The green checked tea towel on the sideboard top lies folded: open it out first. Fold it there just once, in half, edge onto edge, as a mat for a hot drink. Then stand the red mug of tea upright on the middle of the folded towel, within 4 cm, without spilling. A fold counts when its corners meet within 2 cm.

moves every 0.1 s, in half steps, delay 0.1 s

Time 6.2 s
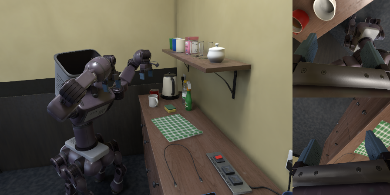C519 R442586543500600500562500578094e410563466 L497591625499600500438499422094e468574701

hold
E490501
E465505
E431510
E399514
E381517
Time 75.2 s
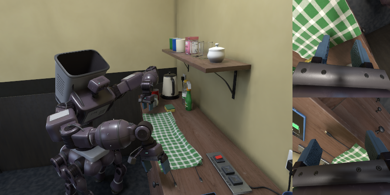C519 R503642416526594479426534559094e409612448 L497642586500600500422500562047e511590671

R479476511499488503500 L500476520495488498513
R460454524497478508500 L500448541488474498532
R444432533496472511500 L500422565482460499500
R442430538497470512500 L502418580480456498540e437540601
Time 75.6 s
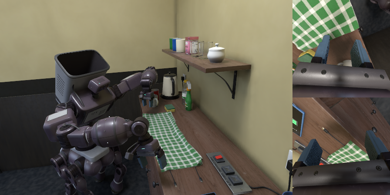C519 R498635419526594480420533550094e405610446 L497635591501600495415504552047e508592677

R443438535497468512500 L508432593480454500540
R443436535497468512500 L510446604481454502530
R446436532498470512500 L511466615481456502500
R454446529498474510500 L512482623483460501500
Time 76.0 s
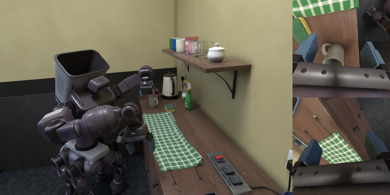C519 R487621427522596482409527530094e395603442 L498622610505598481403509522094e493602698

R472470516499484507500 L514498623486464502500e383586581
L516504622486466504500e370566572
L517508624486466504500e362546558
L517506624486466502500e351524549
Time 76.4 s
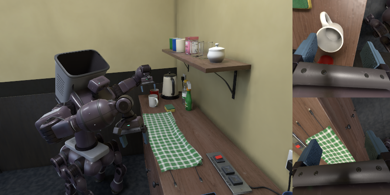C519 R482616430520597483405523521094e391600441 L501621635509595472400508495094e470619715

L517504624486466502500e363522536
L517504624486466502500e370502522
L516506622486466502500e389506511
L515506620486466504500e415516504
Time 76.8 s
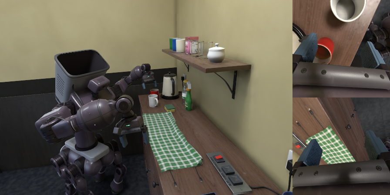C519 R482616430520597484405523521094e391600442 L504622657515592465404506474094e441624723

L515504605488472503500e444526501
L513506584490478502500e464518498
L507504547494486501500
hold
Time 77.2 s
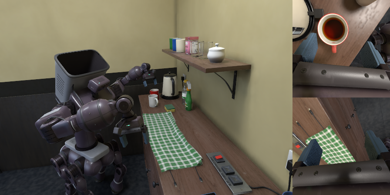C519 R482616430520597484405523521094e391600442 L506623680521589460412500453094e428627723

hold
hold
hold
hold
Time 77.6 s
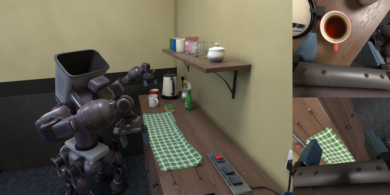C519 R482616430520597484405523521094e391600442 L506623681522589460412500452094e427628723

hold
R499502498 L502500499
hold
hold
hold
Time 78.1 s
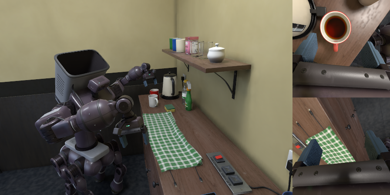C519 R482616430520597484405523521094e391600442 L507623681522589460412500452094e427628723

L513520494
L524542490
L531556486
L529556487
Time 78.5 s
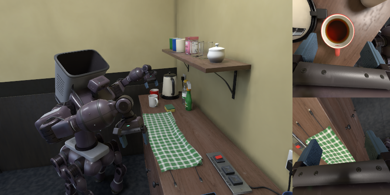C519 R482616430520597484405523521094e391600442 L510629680522589460412500452094e428629723

L520552487
L512550488
L508546488
L508542488
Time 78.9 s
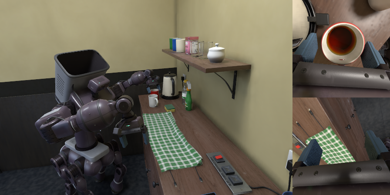C519 R482616430520597484405523521094e391600442 L514639677522589460412500452094e430634722

R500500500 L505526491
hold
hold
hold
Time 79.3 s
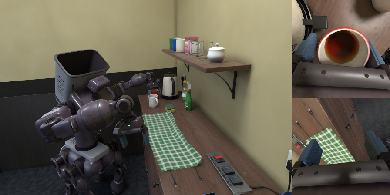C519 R482616430520597484405523521094e391600442 L514644676522589460412500452094e430637722

hold
hold
hold
L499500503
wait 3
L500500500500500500460
L500500500500500500460
L500500500500500500460
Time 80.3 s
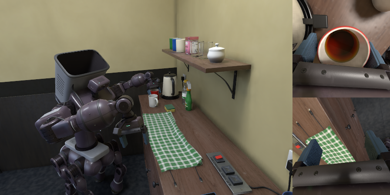C519 R482616430520597484405523521094e391600442 L514644676522589460412500452094e429637722

hold
L500500500500500500460
L500502500500500500490
L500500500500500500490
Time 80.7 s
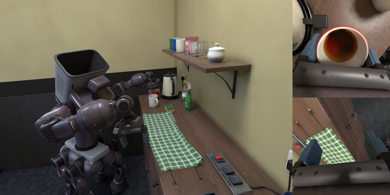C519 R482616430520597484405523521094e391600442 L514644676522589460412500452079e429637722

L500500500500500500490
hold
hold
hold
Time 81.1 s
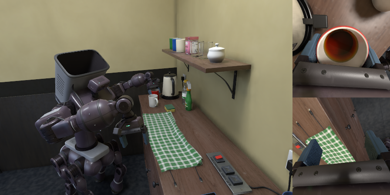C519 R482616430520597484405523521094e391600442 L514644676522589460412500452079e429637722

hold
L499474498
L497448497
L493422494
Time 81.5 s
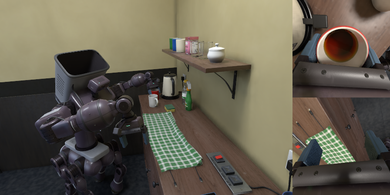C519 R482616430520597484405523521094e391600442 L514643676522589460412500452079e430636722

L489410496
L491406493
L491410489
L495418469500504500500
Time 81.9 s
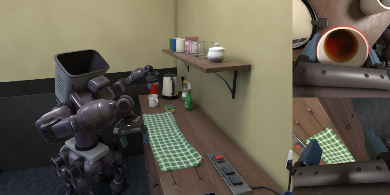C519 R482616430520597484405523521094e391600442 L513626675522589460412500452079e434627723

L498430444500506500500
L503456416500508500500
L506482397500510500500
L506496388500512500500
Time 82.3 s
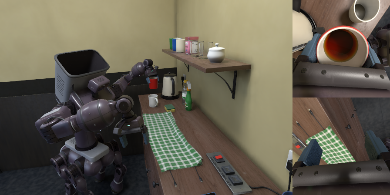C519 R482616430520597484405523521094e391600442 L512612665521589460411500455079e442618723

L507500386500512500500
L507500386500512500500
L508500388498512501500
L508500388497512499500
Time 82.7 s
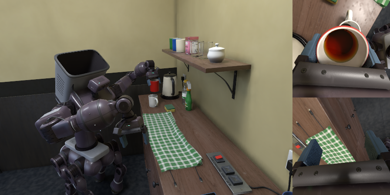C519 R482616430520597484405523521094e391600442 L514612641517589458407500463079e458611720

L508500388499512498500
L507500386500512500500
L508500388500512500500
L508500388500512500500
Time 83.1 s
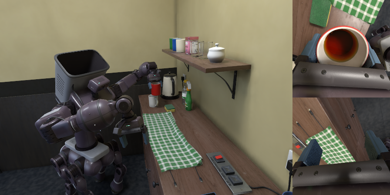C519 R482616430520597483405523521094e391600442 L515612618513589457404500471079e476604711

L508500388500512500500
L509500385497510499500
L510500387497510499500
L510498387499512498500
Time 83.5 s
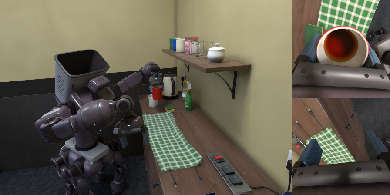C519 R482616430520597484405523521094e391600442 L517613595510589456402500479079e494596696

L508498388500512500500
L508498388500512500500
L510498387500512500500
L510498387497512499500e549486396
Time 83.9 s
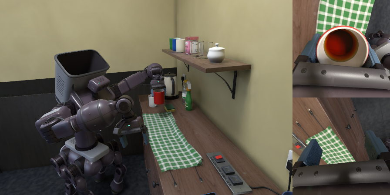C519 R482616430520597484405523521094e391600442 L518613575506589455401500486079e507590677

L510498387497510499500e540494391
L510502389499510498500e535496395
L509502389499510498500e527494392
L506508397499510498500
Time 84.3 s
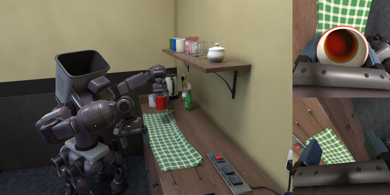C519 R482616429520597484405523521094e391600441 L521614549502589455400500495079e516588655

L508522403500510500500
L512540412
L509550426498504501500
L507556445497502499500
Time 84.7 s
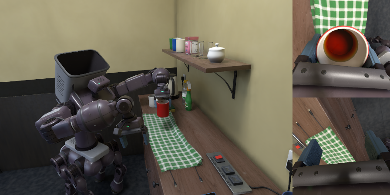C519 R482616430520597484405523521094e391600442 L521618531499589455400500501079e520588635

L508566457499502498500
L508570464e506528465
L509566470
L505548481
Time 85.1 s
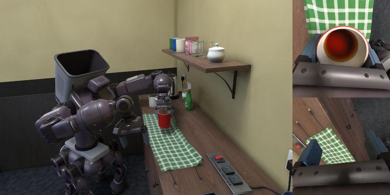C519 R482616429520597484405523521094e391600442 L523633518499589455400500503079e521593626

L501534493
L499526498
L501524502
L503514501
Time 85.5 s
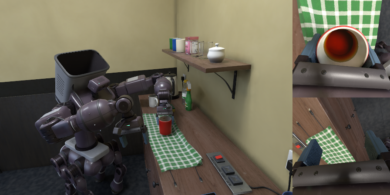C519 R482616430520597484405523521094e391600442 L523642516499589455400500503079e521596623

hold
hold
hold
L500502500500500500515
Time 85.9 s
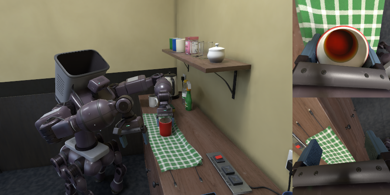C519 R482616430520597484405523521094e391600442 L523643516499589454400500503079e522596623

L500500500
hold
hold
hold
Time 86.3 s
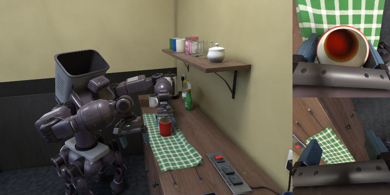C519 R482616430520597484405523521094e391600442 L523644516499589454400500503094e522596623

hold
hold
hold
L500472509
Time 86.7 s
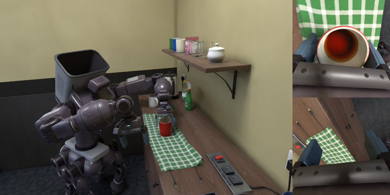C519 R482616430520597484405523521094e391600442 L523643516499589454400500503094e522596623

L500442520
L499418527e496476526
L498418529e496478526
L496420537503498501500e494474531
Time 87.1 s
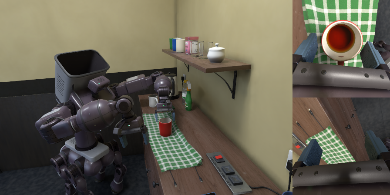C519 R482616430520597484405523521094e391600442 L523634519499589454400500503094e521593626

L491422550504494500500e493472538
L478426570507490501500
L470436587510486502500
L467446595511484504500
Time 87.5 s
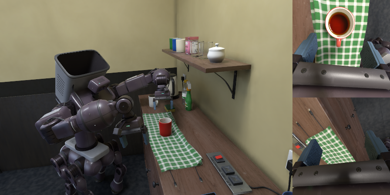C519 R482616430520597484405523521094e391600441 L521618529500590457400500499094e520588635

L466448598512482503500
L465448600512482503500
L464448598512482503500
L465450600512484503500
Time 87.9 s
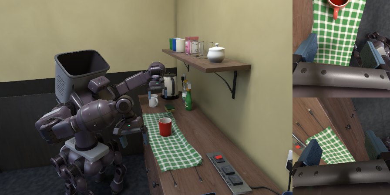C519 R482616430520597484405523521094e391600441 L515608546503593463401499488094e516583649

L466450598514484503500
L468456586512484503500
L473464568510486502500
L485480541
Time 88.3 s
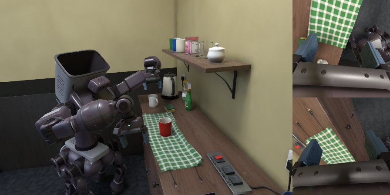C519 R482616430520597484405523521094e391600441 L507596568505596472403498475094e512582661

hold
hold
hold
hold
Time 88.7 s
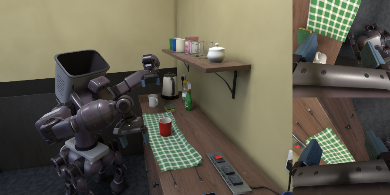C519 R482616430520597484405523521094e391600441 L505594573506596474404498472094e511582664

hold
hold
hold
hold
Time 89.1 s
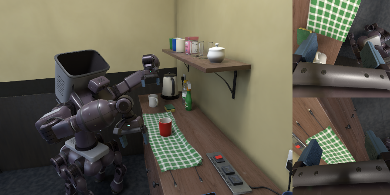C519 R482616430520597484405523521094e391600441 L505594573506596474404498472094e511582664

hold
hold
hold
hold
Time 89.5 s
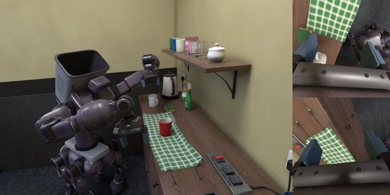C519 R482616430520597484405523521094e391600441 L505594573506596474404498472094e511582664

hold
hold
hold
hold
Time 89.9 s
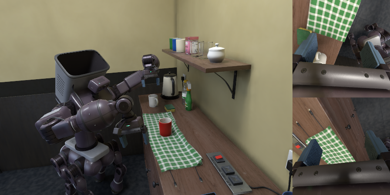C519 R482616430520597484405523521094e391600441 L505594573506596474404498472094e511582664

hold
hold
hold
hold
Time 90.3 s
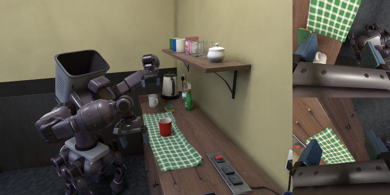C519 R482616430520597484405523521094e391600441 L505594573506596474404498472094e511582664

done
